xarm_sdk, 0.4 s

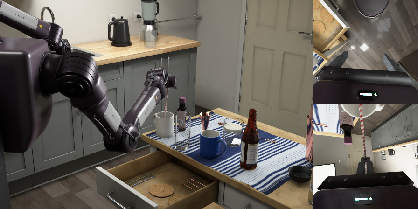R 736 -445 356, 89 -17 -42, 19 98 0, 5. L 510 -48 349, 0 0 -100, 0 100 0, 110. Camera -965 -513 882, 94 6 -34, 7 -100 1
right.set_servo_cartesian([735.8, -445.0, 356.0, 179.4, 65.1, 168.6])
right.set_gripper_position(38)
left.set_servo_cartesian([509.8, -47.7, 348.9, 179.9, -0.1, 180.0])
left.set_gripper_position(850)

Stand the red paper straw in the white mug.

right.set_servo_cartesian([738.0, -444.8, 305.8, 179.7, 60.4, 168.9])
right.set_gripper_position(43)
left.set_servo_cartesian([510.0, -47.6, 348.9, 179.9, -0.1, 180.0])
